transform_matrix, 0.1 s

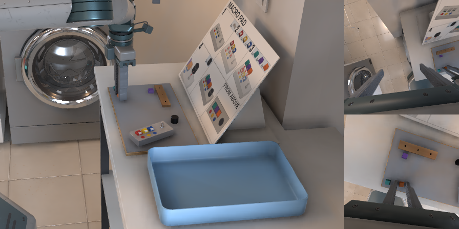R 575 6 23, 0 0 -100, 27 -96 0, 28. L 690 312 230, 0 0 -100, 0 -100 0, 128. Camera 539 -1495 868, 11 85 -52, 99 -10 5
right matrix: 0.962 0.274 0.002 0.575 0.274 -0.962 -0.004 0.006 0.001 0.004 -1.000 0.023; gripper: 0.028
left matrix: 1.000 0.000 -0.002 0.690 0.000 -1.000 0.000 0.312 -0.002 0.000 -1.000 0.230; gripper: 0.128

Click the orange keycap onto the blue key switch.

right matrix: 0.962 0.274 0.001 0.575 0.274 -0.962 -0.005 0.006 0.000 0.005 -1.000 0.023; gripper: 0.009
left matrix: 1.000 0.000 -0.001 0.690 0.000 -1.000 0.001 0.312 -0.001 -0.001 -1.000 0.230
